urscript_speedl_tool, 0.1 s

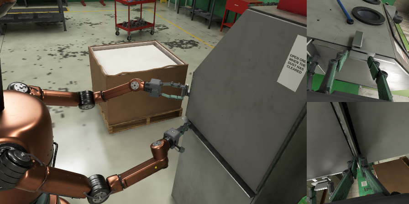R 257 835 974, 66 0 75, 0 100 0, 7. L 203 662 1061, 98 1 -18, 1 -100 -2, 66. Camera 1697, 4 57 82, 100 -7 0

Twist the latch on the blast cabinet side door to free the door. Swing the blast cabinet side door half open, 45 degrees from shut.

speedl(in_tool([-0.028, 0.000, -0.077, 0.00, -0.17, 0.00]), a=5) # right
rq_move(255) # right
speedl(in_tool([-0.002, 0.001, -0.014, 0.00, 0.00, 0.00]), a=5) # left
rq_move(71) # left
